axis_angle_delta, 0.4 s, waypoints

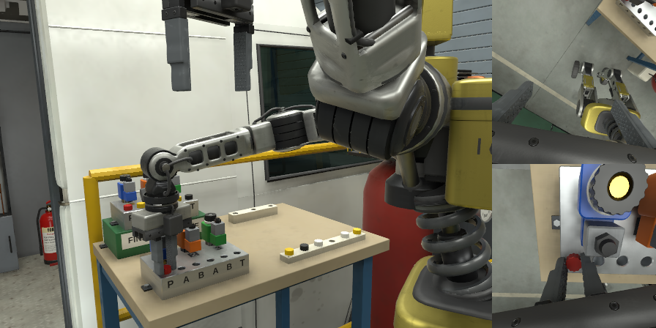R 477 116 61, 1 0 -100, -16 -99 0, 20. L 225 257 412, 0 0 -100, 0 -100 0, 110. Base. Camera -66 637 391, 54 -82 -17, -84 -55 -2

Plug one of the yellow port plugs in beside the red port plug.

right position: 0.0 0.0 0.0; rotation: 0.31 0.95 -0.01 0.4; gripper: 3.5
left position: 0.0 0.0 0.0
base: 0.0 0.0 0.0
